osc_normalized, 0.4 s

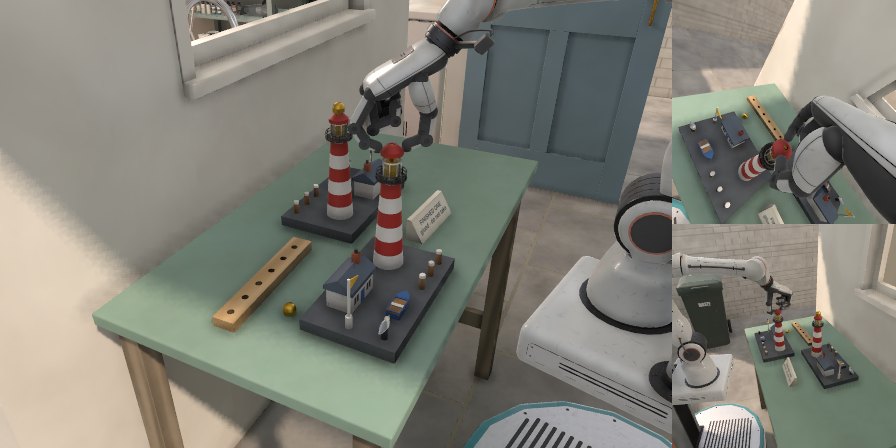R 466 177 260, -2 2 -100, 74 67 0, 18, tips 24 40 155, 24 95 157, 9 64 89, -15 61 80, -32 60 73. Base. Camera -68 939 666, 57 -64 -51, -76 -65 -2

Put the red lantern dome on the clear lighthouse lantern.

[-0.005, 0.000, -0.067, 0.000, 0.000, 0.000, 0.95, 0.000, 0.000, 0.000, 0.000, 0.000, 0.000, 0.000, 0.000, 0.000, 0.000, 0.000, 0.000, 0.000, 0.000, 0.000, 0.000, 0.000, 0.000]
